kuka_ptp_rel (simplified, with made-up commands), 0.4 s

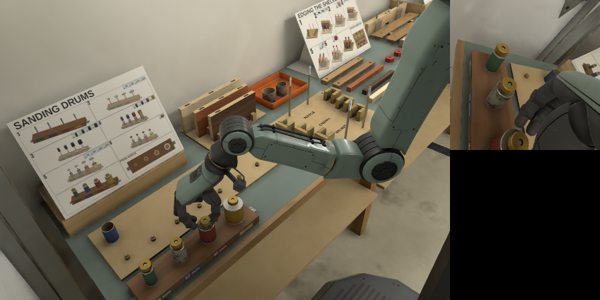R joints -50 7 108 1 -82 -2, 399 411 101, -4 -5 -100, 62 78 -7, 34, tips 17 27 149, 31 80 150, 8 81 150, -13 48 78. Torso joints 766. Base. Camera -127 736 815, 60 -49 -63, -68 -72 -9

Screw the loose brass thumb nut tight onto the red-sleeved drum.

PTP_REL {A1 0.00, A2 -2.70, A3 2.13, A4 0.09, A5 3.71, A6 -0.24}
GRIP(30.5)
SET_thumb({thumb_x -2.3, thumb_y 2.7, thumb_z -1.1})
SET_ring({ring_x 0.0, ring_y -0.6, ring_z 1.3})
SET_base({forward -0.2, left 0.0, turn_left 0.05})
